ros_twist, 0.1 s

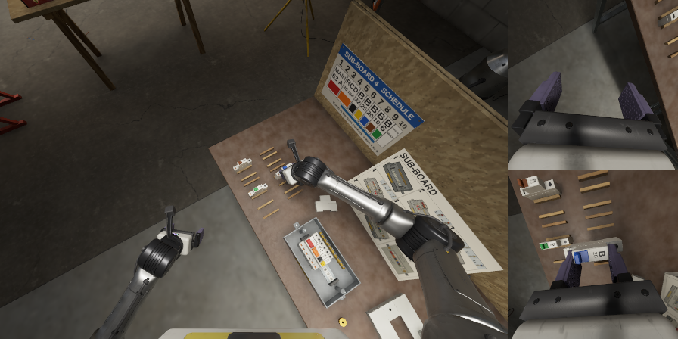R 488 -134 167, 35 20 -91, 50 -87 0, 45. L 264 233 174, 42 -6 -90, -13 -99 0, 94. Base. Head 0 69. Camera 216 0 891, 36 0 -93, 0 -100 0

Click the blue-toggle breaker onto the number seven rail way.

right_twist: {linear: {x: -0.224, y: -0.095, z: -0.006}, angular: {x: 0.00, y: 0.00, z: 0.00}}
right_gripper: {position: 0.030}
left_twist: {linear: {x: 0.000, y: 0.000, z: 0.000}, angular: {x: 0.00, y: 0.00, z: 0.00}}
left_gripper: {position: 0.094}
cmd_vel: {linear: {x: 0.000, y: 0.000}, angular: {z: 0.00}}
head: {pan: 0.00, tilt: 0.00}
